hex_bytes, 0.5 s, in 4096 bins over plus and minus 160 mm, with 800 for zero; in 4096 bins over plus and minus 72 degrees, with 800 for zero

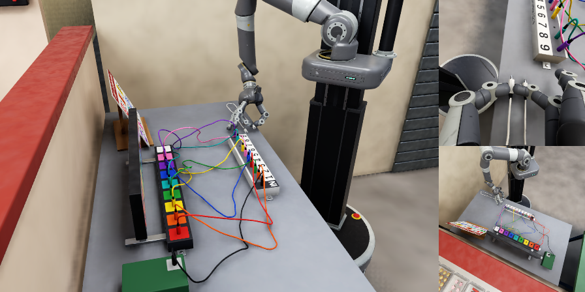R 146 707 1476, 6 74 -67, -96 -14 -24, 4, tips 0 -15 159, 30 95 176, 0 12 161, -30 105 171. Base. Camera 1535, -1 48 88, 100 1 0

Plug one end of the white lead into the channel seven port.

B4290746D80B7877FAFFF8008008008008008008008008008007A7823800800800
